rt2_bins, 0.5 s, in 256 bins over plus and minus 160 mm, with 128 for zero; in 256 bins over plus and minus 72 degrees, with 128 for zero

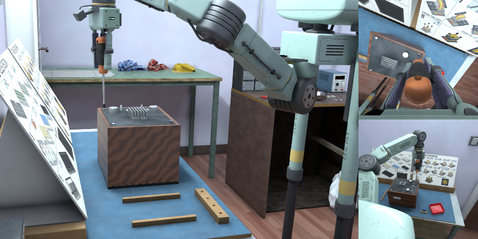R 762 -99 305, 0 0 -100, 40 -92 0, 29. Base. Camera 869 1120 441, -25 -94 -24, -97 25 4

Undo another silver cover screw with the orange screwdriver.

0 128 128 128 128 128 232 254 128 128 128
